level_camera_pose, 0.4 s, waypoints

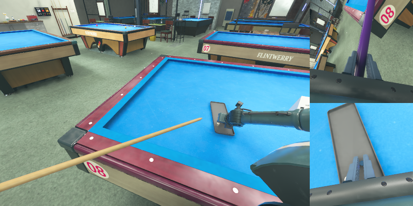R 411 535 554, 25 73 64, 93 0 -37, 11. L -652 377 32, 32 38 87, 21 87 -45, 23. Base. Head -24 36. Camera 555, 0 59 81, 100 0 0
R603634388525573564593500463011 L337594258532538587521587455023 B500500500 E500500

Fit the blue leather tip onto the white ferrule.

R603632388525573564593501463000 L337594258532538587520587454000
